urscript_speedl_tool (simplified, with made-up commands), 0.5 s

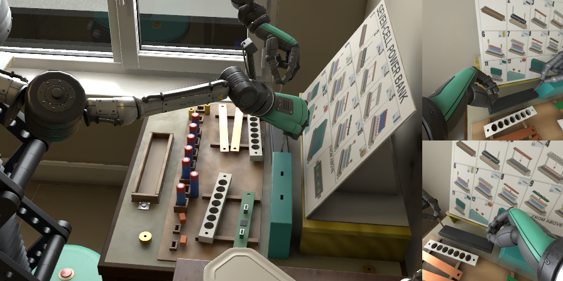R 162 771 1056, 3 86 51, 100 0 -5, 0, tips 15 41 124, 24 52 125, 6 54 125, -10 40 66, -21 39 59. L 170 774 1236, -4 77 -64, -100 -1 5, 0, tips 15 -39 124, 23 -53 125, 6 -52 125, -10 -40 65, -21 -39 59. Base. Camera 1714, 0 61 79, 100 0 0

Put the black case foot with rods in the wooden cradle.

right: speedl(in_tool([0.017, -0.097, -0.084, 0.00, 0.01, 0.00]), a=5)
right: rq_move(255)
right: set_thumb([0.002, 0.010, -0.007])
right: set_index([-0.002, -0.008, -0.004])
right: set_middle([0.000, -0.009, -0.005])
right: set_ring([0.000, 0.000, -0.007])
right: set_little([-0.001, 0.000, -0.005])
left: speedl(in_tool([0.073, 0.095, -0.043, 0.00, 0.00, 0.01]), a=5)
left: rq_move(255)
left: set_thumb([0.001, -0.009, -0.004])
left: set_index([-0.002, 0.006, -0.004])
left: set_middle([0.000, 0.004, -0.001])
left: set_ring([0.000, 0.000, -0.007])
left: set_little([0.001, 0.000, -0.005])
set_base([0.000, 0.000, 0.000])
